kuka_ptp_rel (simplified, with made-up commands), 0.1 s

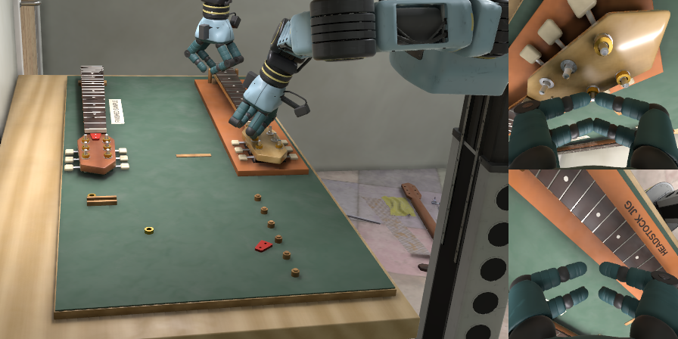R joints 113 55 -123 104 -81 74 83, 474 -265 102, 0 0 -100, -78 63 0, 13, tips 19 -15 109, 19 15 109, -19 14 109, -19 -14 109. L joints 93 27 -109 118 -118 64 161, 422 4 59, 33 -18 -93, 48 87 0, 4, tips 19 9 109, 19 -11 109, -19 -5 107, -19 6 107. Torso joints 722. Base. Camera 580 1346 574, -12 -91 -40, -99 10 7

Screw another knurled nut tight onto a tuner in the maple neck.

R: GRIP(13.0)
L: PTP_REL {A1 0.32, A2 1.26, A3 -0.34, A4 -0.04, A5 1.98, A6 -3.25, A7 -9.23}
L: GRIP(0.0)
